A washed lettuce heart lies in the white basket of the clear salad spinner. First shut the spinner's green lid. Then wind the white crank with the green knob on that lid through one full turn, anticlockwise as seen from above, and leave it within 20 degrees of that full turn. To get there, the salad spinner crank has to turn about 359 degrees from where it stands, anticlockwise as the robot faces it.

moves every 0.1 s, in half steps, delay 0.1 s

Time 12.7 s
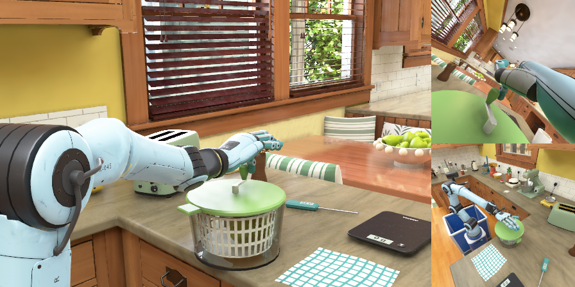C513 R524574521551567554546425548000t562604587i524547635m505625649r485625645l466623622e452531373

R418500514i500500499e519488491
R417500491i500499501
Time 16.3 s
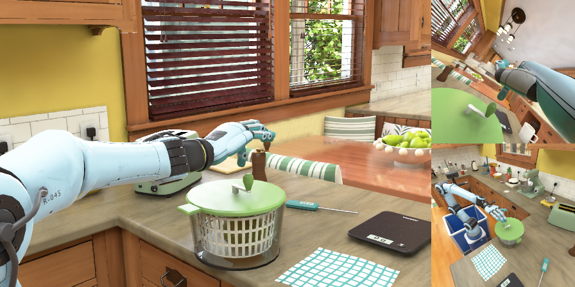C513 R518564497551566555545425548000t562604587i524547635m505625649r485625645l466623622e442535347

hold
hold
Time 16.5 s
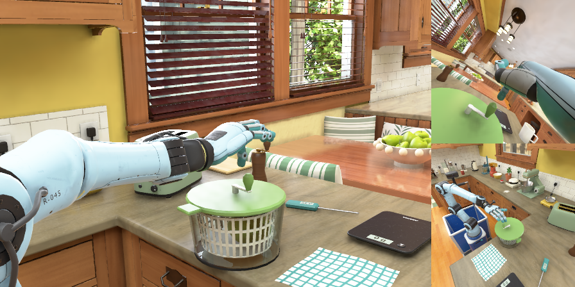C513 R518564497551566555545425548000t562604587i524547635m505625649r485625645l466623622e442535347

hold
hold
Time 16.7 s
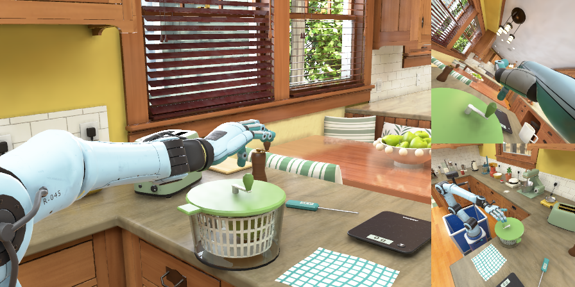C513 R518564497551566555545425548000t562604587i524547635m505625649r485625645l466623622e442535347

R500482500t510489512i500532512m500468500r500471500l501475508
R500460500t510465535i501546514m500472500r500472500l501477508
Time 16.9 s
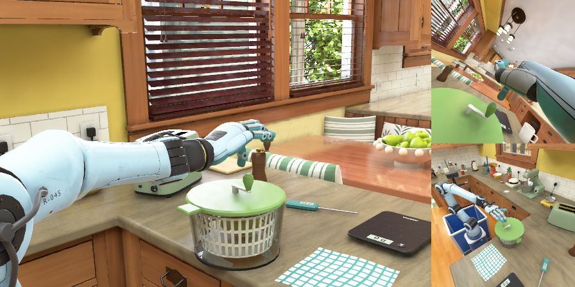C513 R518564497551566555545425548000t563604588i523548636m505623649r485624645l466622623e442535347

R498434499t489437552i501542510m500484499r500484499l501487504
R497414498t451426546i502528502m500504499r500503499l500502500
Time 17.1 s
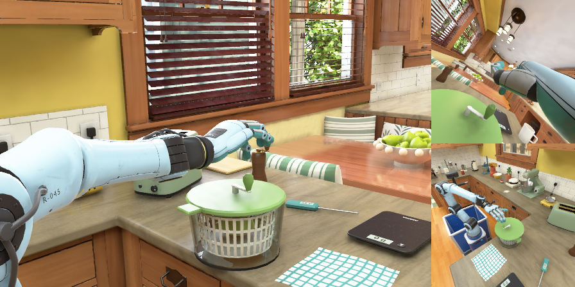C513 R518561497551566555546425548000t573582612i523584648m505598649r485599645l467601630e441535347

R495396494t450443526i501517500m500509500r500509500l500508499
R494388491t469460507i501514500m500510500r500510500l499509498
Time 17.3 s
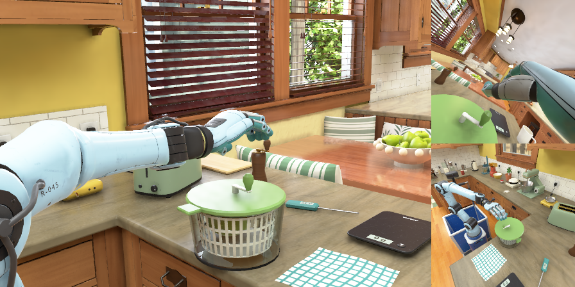C513 R518554497551566555546425548052t541531646i524600649m505602649r485603645l468605630e441533346

R492392487t488474500i501511500m500511500r500510500l499509497
R492404484t494481499i500510500m500511500r500510500l500509497
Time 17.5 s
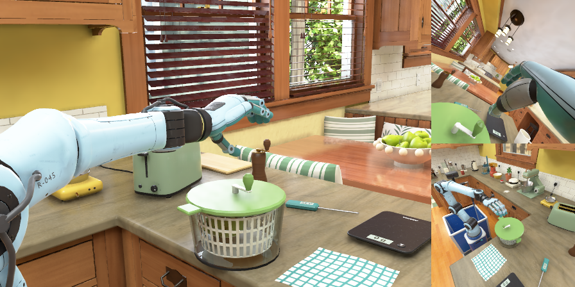C513 R518545496551566555546425548082t523509649i525609649m505609649r485609645l467611628e441532345

R490424483t495486499i500510500m500511500r500510500l500509496
R492442484t498488498m500510500r500509500l500508496
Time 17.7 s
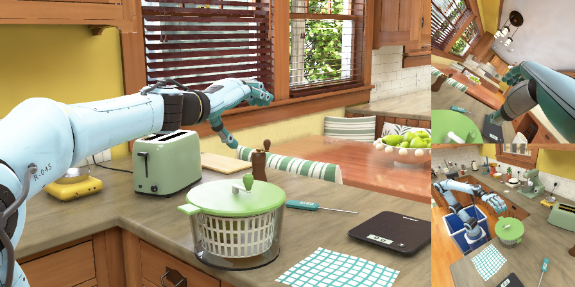C513 R517537495551566555546425548102t519497649i525616649m505616649r485616645l467616626e441532344

R493464490i500506499r500507500
hold
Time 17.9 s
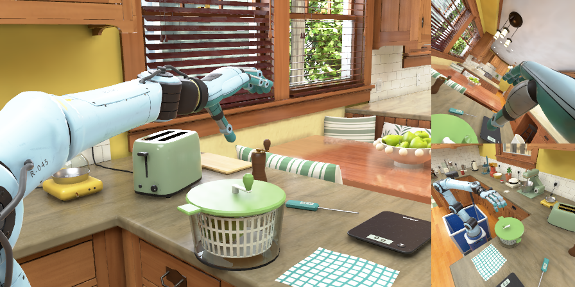C513 R516532494551566555546425548114t517489648i525621649m505623649r485622645l467622623e441532343

Rm500501500r500502500
hold
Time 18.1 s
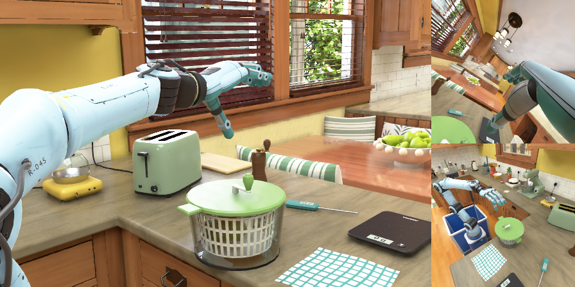C513 R516531493551566555546425548114t517487647i525624648m505624649r485625645l467623622e441532343

hold
hold
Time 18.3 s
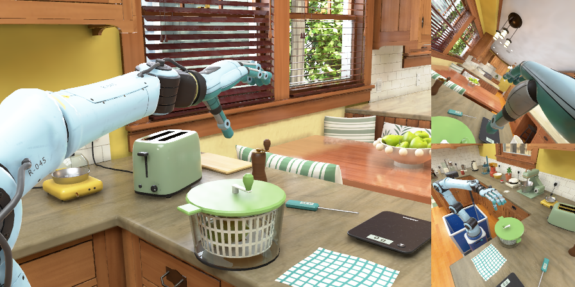C513 R516531493551566555546425548114t517487647i525624648m505624649r485625645l467623622e441532343

hold
hold
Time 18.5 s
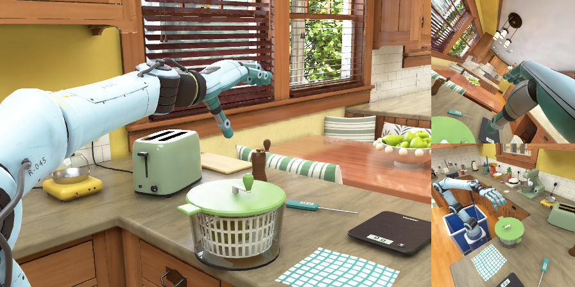C513 R516531493551566555546425548114t517487647i525624648m505624649r485625645l467623622e441532343

hold
hold
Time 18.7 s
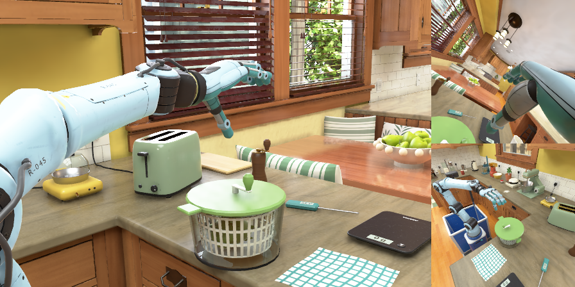C513 R516531493551566555546425548114t517487647i525624648m505624649r485625645l467623622e441532343

hold
hold
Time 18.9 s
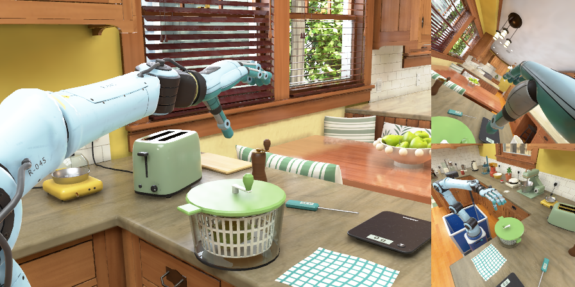C513 R516531493551566555546425548114t517487647i525624648m505624649r485625645l467623622e441532343

hold
hold
